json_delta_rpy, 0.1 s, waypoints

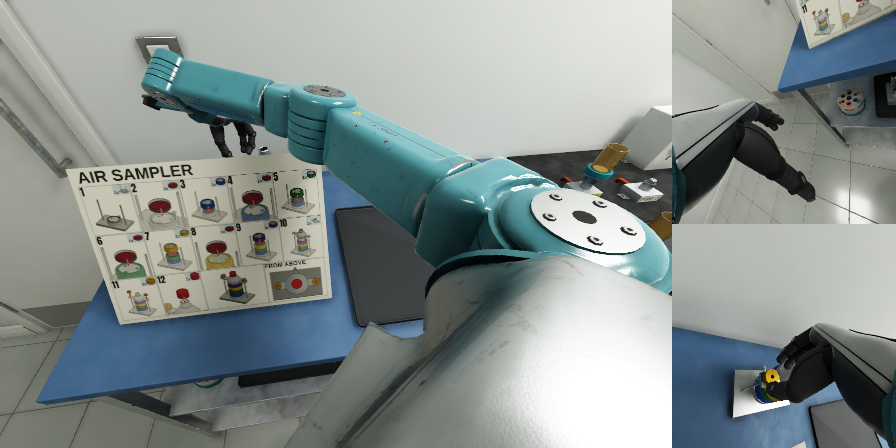R 659 -374 1021, 0 0 -100, 18 -98 0, 34, tips 15 22 124, 21 71 126, 4 71 125. L 364 196 892, -6 0 -100, -100 0 6, 96, tips 15 12 123, 21 -106 124, 4 -106 125. Base. Head -53 46. Camera 118 -64 1361, 42 -55 -72, -80 -61 0

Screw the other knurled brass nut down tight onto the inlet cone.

{"right": {"position": {"x": -3.4, "y": -3.8, "z": 30.0}, "grip": 0.34, "thumb": {"thumb_x": 0.0, "thumb_y": 1.0, "thumb_z": 0.0}, "index": {"index_x": 0.9, "index_y": 0.4, "index_z": 0.0}, "middle": {"middle_x": 0.1, "middle_y": -0.3, "middle_z": -0.1}}, "left": {"position": {"x": 0.0, "y": -0.6, "z": 0.3}}, "base": {"forward": -0.3, "left": -0.3, "turn_left": 0.0}, "head": {"pan": 0.5, "tilt": 0.0}}
